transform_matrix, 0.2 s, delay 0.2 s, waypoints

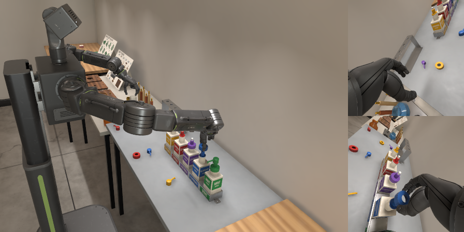R 540 -400 199, 0 0 -100, 50 86 0, 32, tips 12 15 104, 20 60 105, 5 60 106, -9 36 47, -18 35 42. L 453 268 203, 0 0 -100, -87 50 0, 45, tips 12 -11 104, 20 -68 105, 5 -68 106, -8 -34 55, -18 -33 50. Base. Camera -46 -1177 829, 43 78 -45, 88 -47 4
right matrix: -0.864 0.504 -0.002 0.540 0.504 0.864 0.003 -0.400 0.003 0.001 -1.000 0.199; gripper: 0.032; thumb: 0.012 0.015 0.104; index: 0.020 0.060 0.105; middle: 0.005 0.060 0.106; ring: -0.009 0.036 0.047; little: -0.018 0.035 0.042
left matrix: -0.498 -0.867 -0.002 0.453 -0.867 0.498 -0.001 0.268 0.002 0.002 -1.000 0.203; gripper: 0.045; thumb: 0.012 -0.011 0.104; index: 0.020 -0.068 0.105; middle: 0.005 -0.068 0.106; ring: -0.008 -0.034 0.055; little: -0.018 -0.033 0.050
base: 0.000 0.000 0.000

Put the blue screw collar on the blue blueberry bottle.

right matrix: -0.864 0.504 -0.003 0.540 0.504 0.864 0.003 -0.401 0.004 0.001 -1.000 0.168; gripper: 0.018; thumb: 0.014 0.032 0.101; index: 0.019 0.052 0.104; middle: 0.005 0.051 0.103; little: -0.018 0.035 0.043
left matrix: -0.488 -0.873 0.005 0.453 -0.873 0.488 -0.002 0.268 -0.001 -0.006 -1.000 0.203; thumb: 0.012 -0.010 0.104
